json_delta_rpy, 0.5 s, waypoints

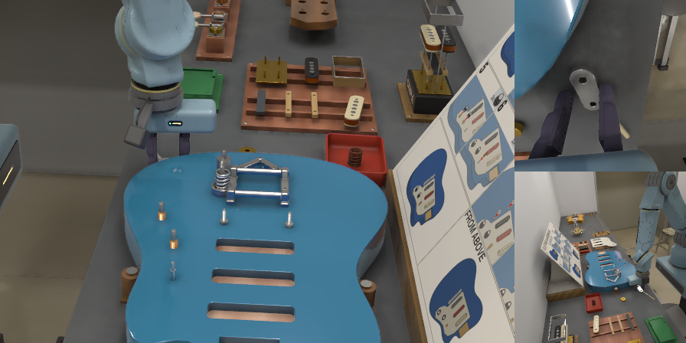R 390 135 9, 0 0 -100, -100 -8 0, 30. Base. Camera 525 -871 583, 0 87 -50, 100 2 4

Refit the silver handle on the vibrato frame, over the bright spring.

{"arm": {"position": {"x": -0.1, "y": 0.0, "z": 0.1}, "grip": 0.17}, "base": {"forward": 0.0, "left": -0.2, "turn_left": 0.0}}
